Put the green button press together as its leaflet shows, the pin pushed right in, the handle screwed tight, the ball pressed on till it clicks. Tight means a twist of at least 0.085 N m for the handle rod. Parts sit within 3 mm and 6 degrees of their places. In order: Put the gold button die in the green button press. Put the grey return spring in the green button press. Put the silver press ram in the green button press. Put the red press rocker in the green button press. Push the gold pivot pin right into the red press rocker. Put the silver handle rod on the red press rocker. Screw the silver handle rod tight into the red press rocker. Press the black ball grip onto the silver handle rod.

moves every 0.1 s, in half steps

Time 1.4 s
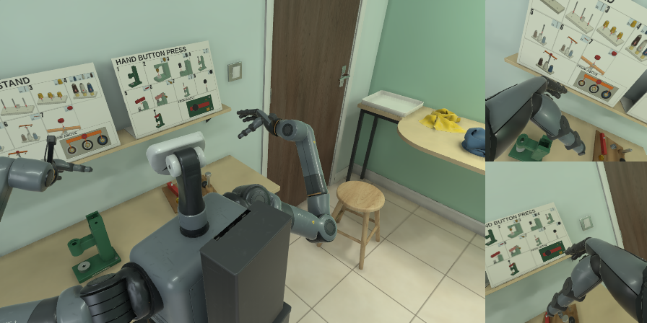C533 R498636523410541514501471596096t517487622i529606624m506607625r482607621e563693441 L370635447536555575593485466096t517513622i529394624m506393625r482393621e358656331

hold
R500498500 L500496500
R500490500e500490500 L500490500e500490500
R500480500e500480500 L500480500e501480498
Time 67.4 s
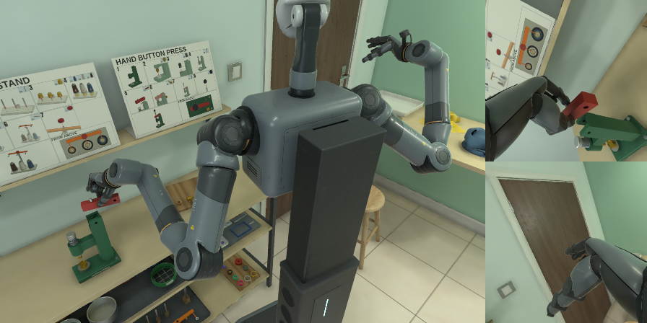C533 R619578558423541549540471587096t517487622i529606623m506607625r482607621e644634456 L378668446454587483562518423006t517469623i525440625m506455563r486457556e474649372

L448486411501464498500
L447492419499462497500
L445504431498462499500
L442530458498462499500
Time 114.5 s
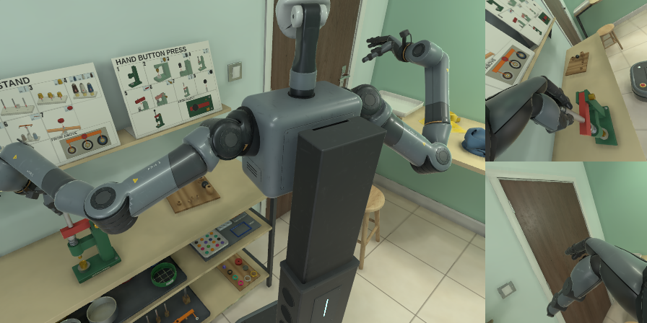C533 R619577558423541549540471587096t517487622i529606623m506607625r482607621e644634457 L360664433499600500452499412007t516466623i525441625m506444624r487458557e429615379

L501500503498610499500t503484494i499510496m500504498r500499500
L501498503498580499500t501492498i500504499m500502499e458472569
L502498501497536501500t499500500i500499500m500499500r500501500
L503500499497510501500t500501500m500498500r500501500
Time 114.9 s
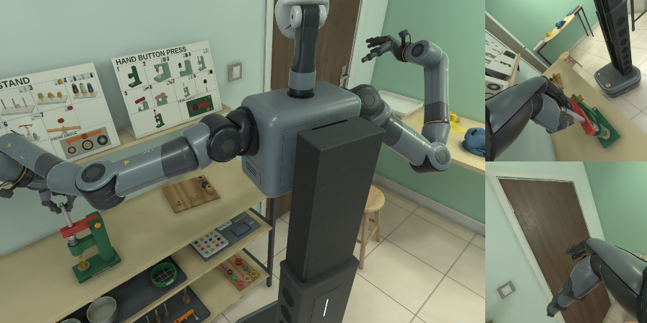C533 R619578558423541549540471587096t517487622i529606623m506607625r482607621e645635457 L360664433499600500417499444010t516468624i525441625m506443624r487458557e420610393

L503500497i500498500m500498500
R501500498 Lt500501499i500497500m500497500
Lt500502499i500496500m500496500
Lt501504500i500495500m500494501r500501504
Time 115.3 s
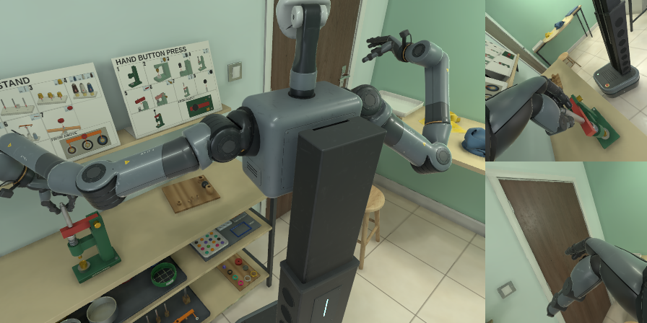C533 R619577558423541549540471587096t517487622i529606623m506607625r482607621e645635457 L360664433499600499417499444015t516470623i525437625m506440624r487458557e420610393

Lt501504500m500495501r500502506
L501500498500486500500t501502501m500496501r500501508e504492486
L501500498500444500500m500498500
L501500498500406500500t500499500r500500504
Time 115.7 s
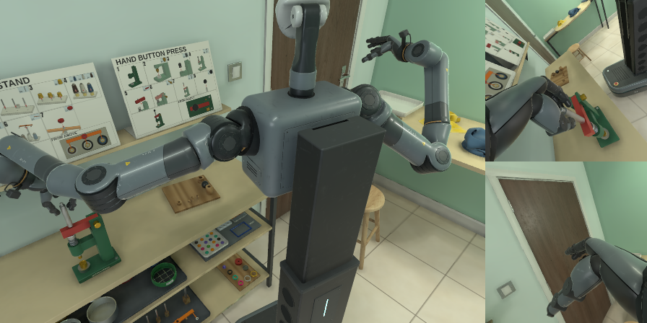C533 R619578558423541549540471587096t517487622i529606623m506607625r482607621e645634457 L360664433499600498436498423022t517473624i525435625m506435625r487460565e422609388

L502500496500390500500t500499500
L501496498502388501500
L500496500502388501500
L499498502502390501500
